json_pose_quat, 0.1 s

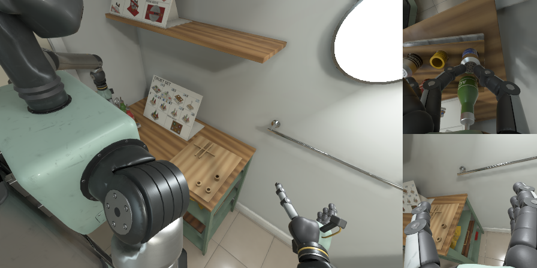R 409 -462 353, 91 35 -21, 30 -92 -25, 126, tips 0 -75 145, 23 74 147, 0 74 147, -23 74 147. L 406 700 116, 0 0 -100, 36 93 0, 10, tips 0 14 145, 23 -102 129, 0 -13 147, -23 -96 135. Base. Camera 5 -393 851, 57 45 -68, 64 -76 4
{"right": {"position": [0.409, -0.462, 0.353], "rotation": [0.194, -0.777, -0.041, -0.598], "gripper": 0.126, "thumb": [0.000, -0.075, 0.145], "index": [0.023, 0.074, 0.147], "middle": [0.000, 0.074, 0.147], "ring": [-0.023, 0.074, 0.147]}, "left": {"position": [0.406, 0.700, 0.116], "rotation": [0.002, -0.181, -0.983, -0.001], "gripper": 0.010, "thumb": [0.000, 0.014, 0.145], "index": [0.023, -0.102, 0.129], "middle": [0.000, -0.013, 0.147], "ring": [-0.023, -0.096, 0.135]}, "base": [0.000, 0.000, 0.000]}

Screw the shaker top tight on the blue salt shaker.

{"right": {"position": [0.408, -0.462, 0.353]}, "left": {"position": [0.406, 0.700, 0.108], "gripper": 0.009, "middle": [0.000, -0.012, 0.146], "ring": [-0.023, -0.101, 0.130]}}
